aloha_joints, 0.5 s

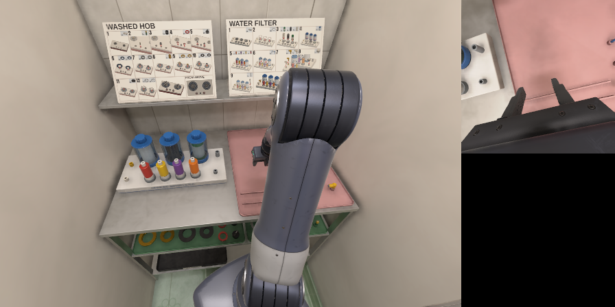R joints 34 26 105 14 29 -27, 443 -232 156, 36 -11 -93, -31 -95 -1, 56. Torso joints 509. Base. Camera 15 118 738, 64 -30 -70, -43 -90 0
[0.602, 0.451, 1.828, 0.236, 0.505, -0.476, 0.51, 0.509, 0.000, 0.000, 0.000]

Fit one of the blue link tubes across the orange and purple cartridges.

[0.842, 0.628, 1.558, 0.162, 0.763, -0.626, 0.51, 0.509, 0.000, 0.000, 0.000]
